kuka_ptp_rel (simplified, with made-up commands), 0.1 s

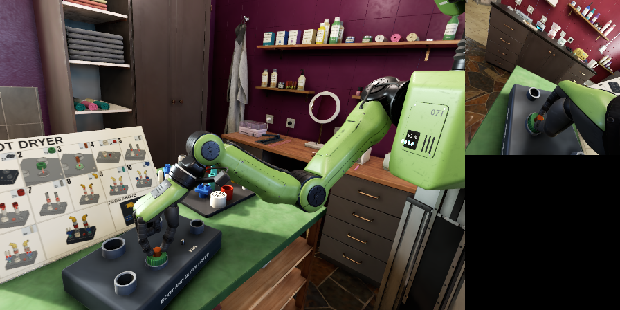R joints 42 -11 78 -84 -13, 674 -43 95, 1 1 -100, 95 30 1, 4, tips 17 33 124, 16 60 126, 7 45 63, -10 43 56. Torso joints 695. Base. Camera 658 403 431, -26 -92 -30, -96 25 7

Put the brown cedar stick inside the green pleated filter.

PTP_REL {A1 -0.07, A2 0.03, A3 -0.47, A4 0.51, A5 -0.01}
GRIP(0.0)
